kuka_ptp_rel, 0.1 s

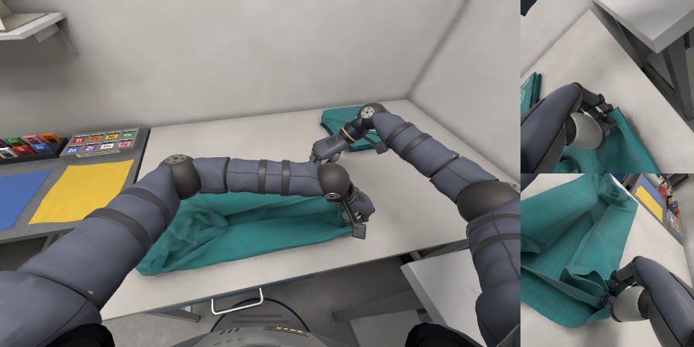R joints 65 42 -64 73 106 -82 -77, 559 -210 883, 0 1 -100, -19 98 0, 0, tips 15 51 120, 22 59 127, 3 57 126, -13 49 122, -27 51 109. L joints 71 -7 -90 90 59 -57 20, 370 -249 881, 0 0 -100, -19 98 0, 0, tips 21 -50 119, 25 -62 126, 5 -53 123, -12 -52 122, -27 -54 109. Torso joints 676. Base. Head 0 50. Camera 127 0 1383, 64 0 -77, 0 -100 0

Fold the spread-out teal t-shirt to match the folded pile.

L: PTP_REL {A1 0.00, A2 0.04, A3 0.00, A4 0.06, A5 -0.02, A6 0.00, A7 0.02}
